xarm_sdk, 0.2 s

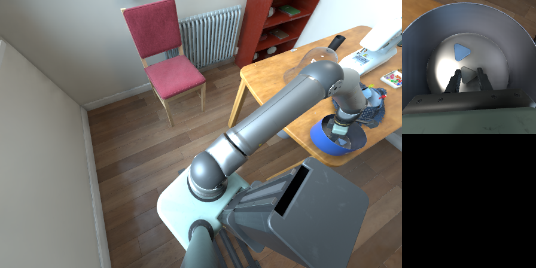R -279 -608 741, -35 -6 -93, -16 99 0, 35. Base. Camera -22 103 1397, 33 -35 -88, -72 -69 0
arm.set_servo_cartesian([-279.3, -608.3, 740.8, -180.0, -21.0, -170.7])
arm.set_gripper_position(272)
base.move(0.0, 0.0, 0.0)

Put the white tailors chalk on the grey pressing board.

arm.set_servo_cartesian([-278.5, -607.7, 767.8, -180.1, -21.0, -170.7])
arm.set_gripper_position(199)
base.move(-0.2, 0.0, 0.0)
